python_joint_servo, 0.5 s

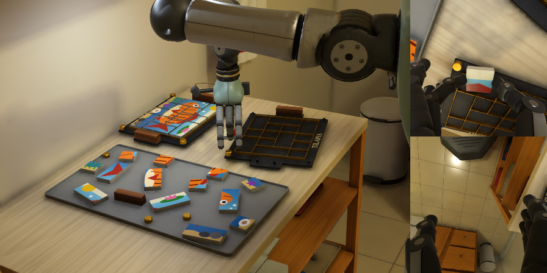R joints 129 0 -109 107 -59 32 109, 405 72 1057, 0 0 -100, 0 100 0, 126, tips 0 -75 145, 23 74 147, 0 74 147, -23 74 147. L joints 3 98 -16 108 -77 4 -62, 366 544 913, -2 -1 -100, 98 20 -2, 36, tips 0 29 144, 23 -78 145, 0 -25 146, -23 -78 145. Torso joints 737. Base. Camera -1057 202 1632, 86 25 -45, 25 -97 -6
right.servo_j([2.253, -0.004, -1.911, 1.870, -1.034, 0.553, 1.908])
right.gripper.move(0.126)
right.move_thumb(0.000, -0.075, 0.145)
right.move_index(0.023, 0.074, 0.147)
right.move_middle(0.000, 0.074, 0.147)
right.move_ring(-0.023, 0.074, 0.147)
left.servo_j([0.059, 1.710, -0.281, 1.878, -1.337, 0.076, -1.075])
left.gripper.move(0.036)
left.move_thumb(0.000, 0.029, 0.144)
left.move_index(0.023, -0.078, 0.145)
left.move_middle(0.000, -0.025, 0.146)
left.move_ring(-0.023, -0.078, 0.145)
torso.move(0.737)
base.move(0.000, 0.000, 0.000)

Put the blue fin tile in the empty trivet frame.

right.servo_j([2.256, -0.002, -1.909, 1.871, -1.035, 0.556, 1.907])
left.servo_j([-0.338, 1.737, 0.109, 1.858, -1.320, 0.091, -1.089])
left.gripper.move(0.021)
left.move_thumb(0.000, 0.020, 0.142)
left.move_middle(0.000, -0.013, 0.142)
torso.move(0.735)
